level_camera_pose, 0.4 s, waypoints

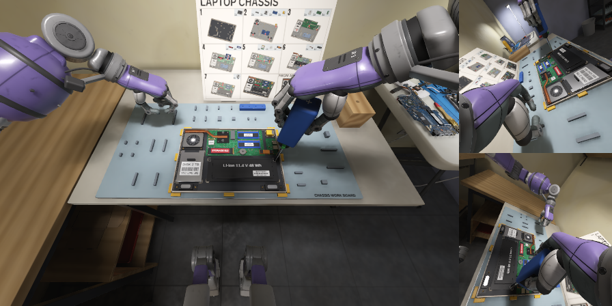R 129 232 199, 0 100 1, -90 0 43, 35, tips 16 21 124, 20 71 125, 4 71 125, -13 69 122. L -200 341 336, 0 100 0, -99 0 -17, 4, tips 17 -33 107, 18 -61 108, 7 -43 74, -10 -40 66. Base. Head 0 60. Camera 421, 0 87 50, 100 0 0
R532558300500600501410500543035t500500500i500500500m500500500r500500500 L450585334500600500401500483004t500500500i500500500m500500500r500500500 B500500500 E500500

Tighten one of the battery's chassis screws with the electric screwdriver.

R532560300500600500409500543021t502541483i499476492m500488496r501495499
